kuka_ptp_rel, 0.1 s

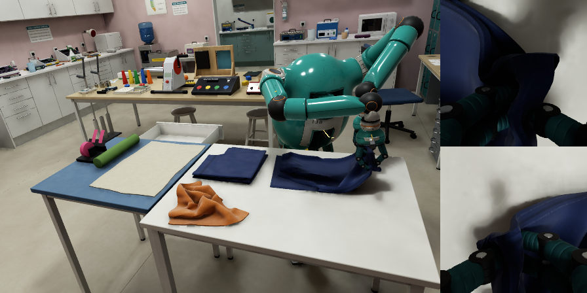R joints 98 38 -63 82 -96 91 -1, 547 -28 910, 4 9 -100, -42 -90 -10, 3, tips 0 -12 144, 12 9 145, -12 8 145. L joints 145 32 -125 103 -57 51 139, 441 21 914, 5 8 -100, 42 90 9, 0, tips 0 14 144, 12 -4 145, -12 -2 146. Torso joints 435. Base. Camera 1420 -655 1476, -90 10 -41, 15 98 -10

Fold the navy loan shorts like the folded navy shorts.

R: PTP_REL {A1 -0.22, A2 1.82, A3 0.76, A4 2.18, A5 0.55, A6 0.15, A7 0.24}
R: GRIP(0.2)
L: PTP_REL {A1 1.07, A2 -0.85, A3 0.73, A4 -0.32, A5 0.81, A6 0.97, A7 0.84}
L: SET_index({index_x 0.0, index_y -0.1, index_z 1.0})
